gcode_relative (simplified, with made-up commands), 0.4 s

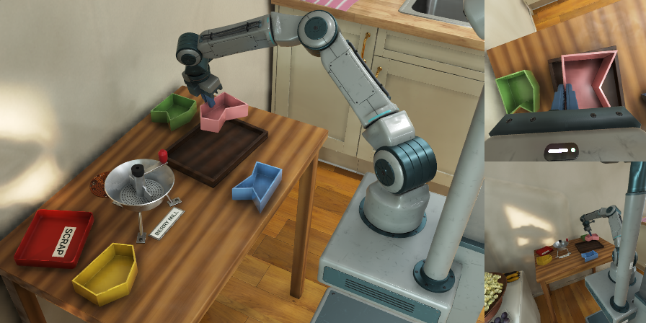R 672 -145 121, -4 -32 -94, -97 23 -4, 4. Base. Camera -60 1025 1051, 36 -67 -65, -88 -47 0

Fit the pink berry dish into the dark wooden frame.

G91 G1 X25.9 Y-9.5 Z-30.3 A-0.9 B2.1 C5.0 S0.3
